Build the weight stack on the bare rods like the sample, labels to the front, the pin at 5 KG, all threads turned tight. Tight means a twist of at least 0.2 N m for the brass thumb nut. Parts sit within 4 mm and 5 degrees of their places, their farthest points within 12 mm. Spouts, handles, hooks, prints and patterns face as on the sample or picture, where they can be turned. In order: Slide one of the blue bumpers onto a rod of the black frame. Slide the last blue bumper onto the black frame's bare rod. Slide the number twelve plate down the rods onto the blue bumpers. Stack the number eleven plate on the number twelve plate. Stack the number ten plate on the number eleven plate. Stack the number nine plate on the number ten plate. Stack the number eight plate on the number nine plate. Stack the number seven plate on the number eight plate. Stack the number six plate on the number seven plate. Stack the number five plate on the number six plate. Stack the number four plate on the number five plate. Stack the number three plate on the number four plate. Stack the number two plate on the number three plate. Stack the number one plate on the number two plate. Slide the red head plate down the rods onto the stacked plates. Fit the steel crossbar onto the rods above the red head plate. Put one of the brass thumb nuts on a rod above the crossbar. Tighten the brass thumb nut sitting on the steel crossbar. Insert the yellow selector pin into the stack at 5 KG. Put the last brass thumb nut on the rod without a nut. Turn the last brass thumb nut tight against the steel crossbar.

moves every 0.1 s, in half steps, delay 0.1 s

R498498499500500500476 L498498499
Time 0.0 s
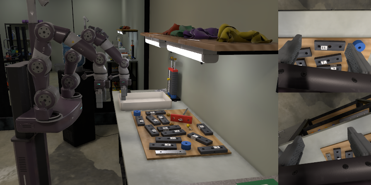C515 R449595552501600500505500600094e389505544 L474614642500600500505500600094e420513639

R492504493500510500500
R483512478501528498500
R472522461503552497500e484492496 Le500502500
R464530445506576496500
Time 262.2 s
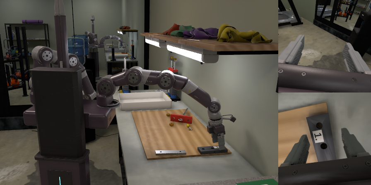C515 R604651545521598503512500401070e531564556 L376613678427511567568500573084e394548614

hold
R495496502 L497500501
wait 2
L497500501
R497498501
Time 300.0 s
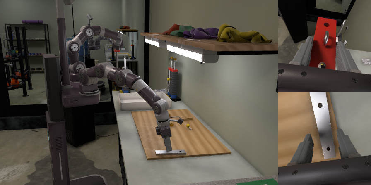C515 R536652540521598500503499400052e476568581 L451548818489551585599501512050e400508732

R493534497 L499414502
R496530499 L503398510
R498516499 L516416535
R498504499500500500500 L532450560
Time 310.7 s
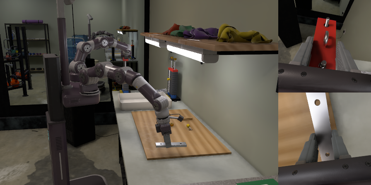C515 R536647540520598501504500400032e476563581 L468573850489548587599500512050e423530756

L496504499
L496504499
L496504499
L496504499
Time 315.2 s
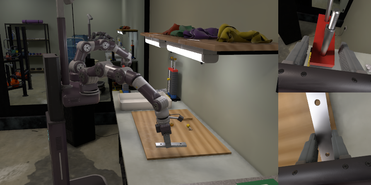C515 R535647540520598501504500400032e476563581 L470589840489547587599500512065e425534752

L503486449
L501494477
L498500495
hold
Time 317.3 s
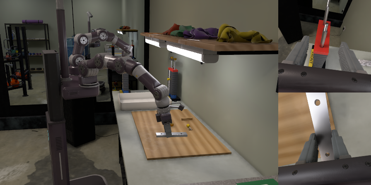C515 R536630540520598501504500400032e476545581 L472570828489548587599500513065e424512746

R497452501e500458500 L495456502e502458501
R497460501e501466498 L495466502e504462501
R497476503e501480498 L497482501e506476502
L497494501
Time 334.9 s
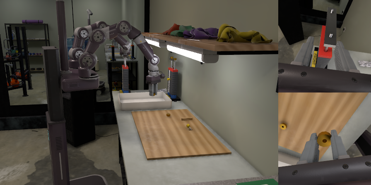C515 R519602641501600499433500426029e466493637 L463564823489548587599500512047e419496742

R424404517500488504500 L427498462
R434416515500490504500 L449500476
R450436512501492503500 L475502488
R467456508 L491500494
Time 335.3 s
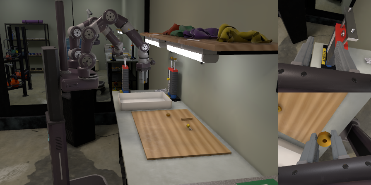C515 R503584644501600499438500421029e449482637 L450564815489548587599500513047e411492738

R483478504499498502500
R494492500
hold
L498498499
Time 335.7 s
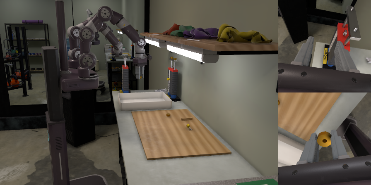C515 R500580645500600499440499420029e446480637 L450564815488548587599500513047e411492738

R498496499
R498488499e500490500 L496488499e500490500
R498474499e502476501 L496474499e500476500
R498458499e500462500 L498458499e498462499
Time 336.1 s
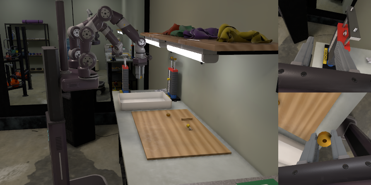C515 R500578645500600499440499420029e446478637 L450563815488548587599500513047e411489738

R498448499e496456499 L498448499e496454499
R498446499e496454499 L498446499e496452499
R496452499e500456500 L496452499e500454500
R496454499e500456500 L498454499e500456500
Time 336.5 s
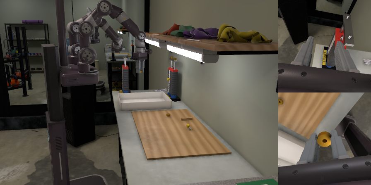C515 R500568645500600499440499420029e446468637 L450552815488548587599500513047e411479737

R498456499e502458501 L498458499e500458500
R498462499e504460500 L498462499e502460501
R498476499e508468501 L498476499e505468504
hold
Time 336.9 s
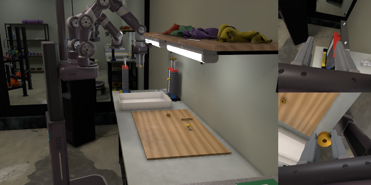C515 R501559645500600499440499420029e447460637 L450544815488548587599500513047e411471738

L496498499
hold
hold
hold
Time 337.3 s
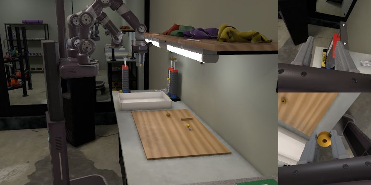C515 R501559645500600499440499420029e447460637 L450544815488548587599500513047e411471738

B501503503
B503511511
R497498503 B505524524
B508538538
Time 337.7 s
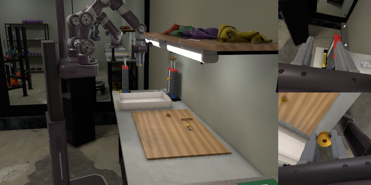C515 R501559649500600500441500419029e447460644 L446543817486548587599501515047e408471743

B510549549
B511557557
B511561561
B512562562
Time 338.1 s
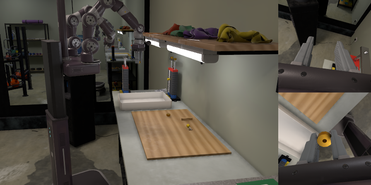C515 R498559684500600499452499412029e445460668 L423544844475548584596501528047e396471762

B511559559
B510553554
B509543545
B507532533
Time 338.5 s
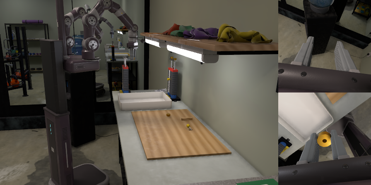C515 R487559728501600499468499405029e438460703 L385544873461549578590500544047e373471787

B504519520
B503508509
B509505511
B520511523
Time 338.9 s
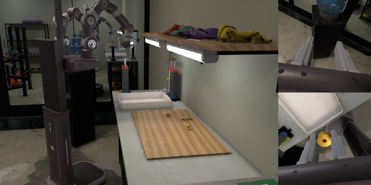C515 R481559745501600499475499403029e435460718 L369544882456548576586500550047e364471796

B532519537
B542527549
B549532557
B552534562
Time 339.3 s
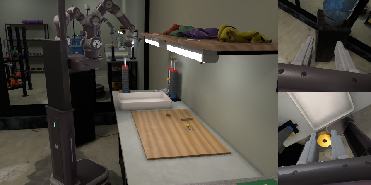C515 R482559774500600500487500401029e439460747 L354543896447548570580500560047e357471815

B552534563
B549533560
B544529554
B537524545
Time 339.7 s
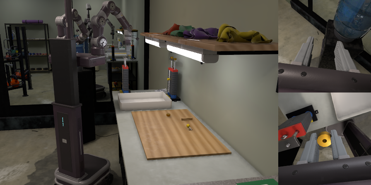C515 R474559821501600499505499400029e437459783 L326544919435548559568501574047e345471836

B527517533
B516510519
hold
hold
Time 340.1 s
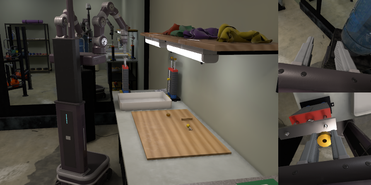C515 R467559842501600499513499401029e435459797 L311544927431549553561501579047e339471843

hold
hold
hold
hold
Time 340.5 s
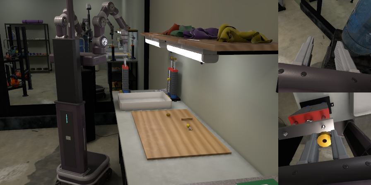C515 R468559839501600500513500401029e435460797 L313543924431548554561500579047e340471844

hold
hold
hold
hold
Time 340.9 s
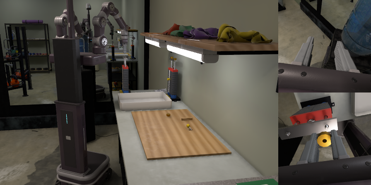C515 R468559841501600499513499401029e435460797 L312544926431548553561501579047e340471844

R490478487
R480464481
R476480480500502500500
R481506482e495492496
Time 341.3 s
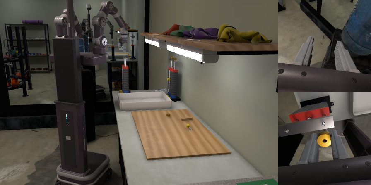C515 R466555838501600500513500401029e432457792 L313544926431548553561501579047e340471844

R491512490
hold
hold
hold
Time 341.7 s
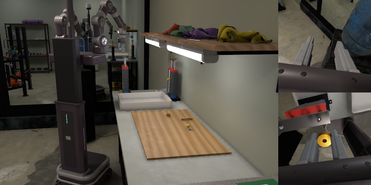C515 R464557837501600499512499401029e432457793 L313544926431548553561500579047e340471844

R512498503
R524502510500498500500
R527514513
R522526511501498498500
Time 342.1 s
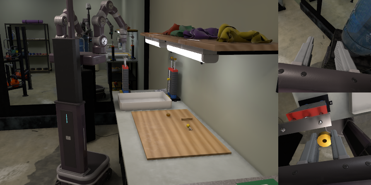C515 R467557838500600499513499401029e435458796 L312544925431548553561500579047e340471844

R513530505
R503526499
R497514497
hold
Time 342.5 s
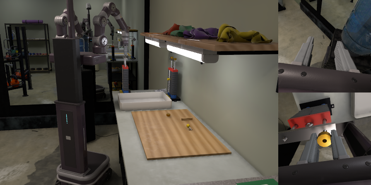C515 R470564840501600499513499401029e438460799 L313544926431548553561500579047e340471844

hold
hold
R501500498
R501504498
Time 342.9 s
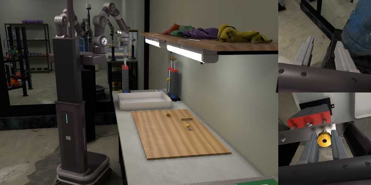C515 R470564840501600500514499401029e438461799 L312544926431548553561500579047e340471844

R501506498
R501508498
R501508498
R498508499
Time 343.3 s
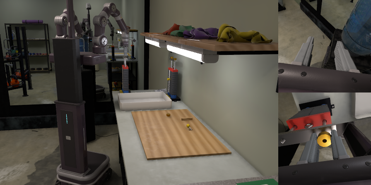C515 R470566840501600499514499401029e439461800 L313544926431548553561500579047e340471844

R498510499
R499498497
hold
hold
